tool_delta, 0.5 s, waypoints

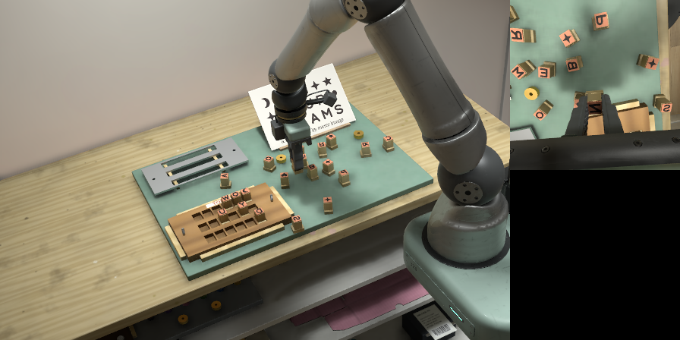R -23 1003 1313, 1 100 0, 28 0 -96, 17. Base. Camera 1107, -7 61 79, 99 12 0

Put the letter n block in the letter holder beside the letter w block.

R335506507500499485483
